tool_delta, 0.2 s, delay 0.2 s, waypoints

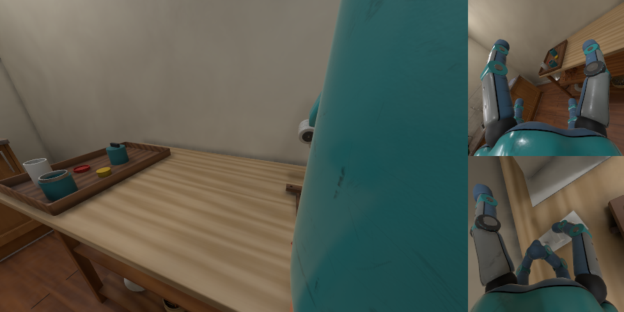R 413 290 534, 70 71 -3, -71 70 5, 59, tips 0 -89 114, 22 0 123, 0 -17 79, -22 0 123. L -391 -28 -234, -11 7 99, 99 -5 11, 126, tips 0 73 123, 73 0 123, 0 -73 123, -73 0 123. Base. Head -60 23. Camera 361, 0 40 92, 100 0 0

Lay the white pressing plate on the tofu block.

R500505507500500500499t500501500i500500500m500500501r500500500 L500500500 B500500500 E501500
